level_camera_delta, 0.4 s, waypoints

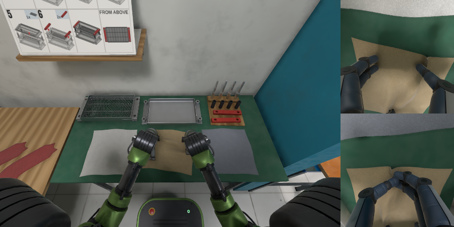R 99 756 299, 0 100 -1, -2 -1 -100, 0, tips 0 -5 141, 12 1 143, -12 -2 144. L -91 755 304, 0 100 -3, 3 3 100, 80, tips 0 49 145, 12 -48 146, -12 -48 146. Base. Head 0 55. Camera 1573, 0 82 57, 100 0 0

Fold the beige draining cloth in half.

R500500500t500512494i500491496m500487493 L500505500500500500499t500500500i500500500m500500500 B500500500
